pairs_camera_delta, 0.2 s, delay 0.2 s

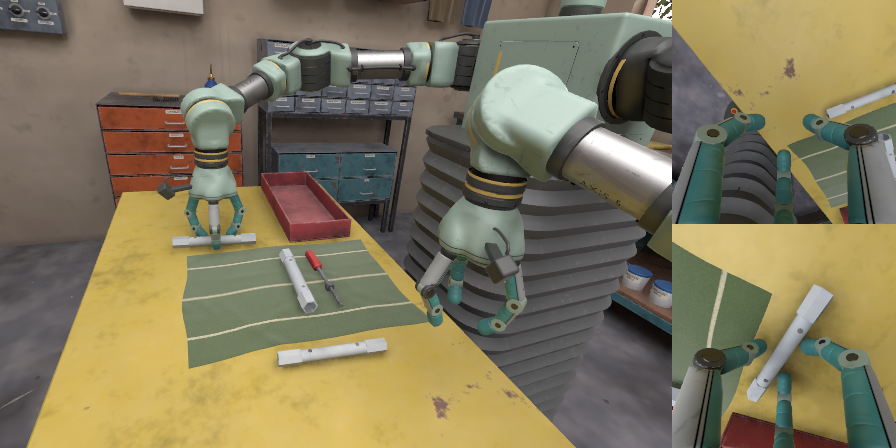R -244 23 739, -8 90 42, -27 -43 86, 45, tips 0 -31 147, 26 15 147, -26 16 147. L 154 109 454, -8 90 42, -93 8 -35, 50, tips 0 33 147, 28 -17 147, -28 -16 147. Base. Camera 373, 8 -90 -42

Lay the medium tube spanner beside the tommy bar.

R: position x=-1 y=+5 z=+2 rotation rx=+0.0 ry=+0.0 rz=+0.1 grip=-18 thumb thumb_x=+0 thumb_y=+12 thumb_z=+0 index index_x=-11 index_y=-6 index_z=+0 middle middle_x=+10 middle_y=-6 middle_z=+0 | L: position x=+0 y=+0 z=+0 rotation rx=-0.1 ry=+0.0 rz=+0.0 grip=+1 thumb thumb_x=+0 thumb_y=+0 thumb_z=+0 index index_x=+0 index_y=+0 index_z=+0 middle middle_x=+0 middle_y=+0 middle_z=+0 | base forward=+0 left=+0 turn_left=+0.0
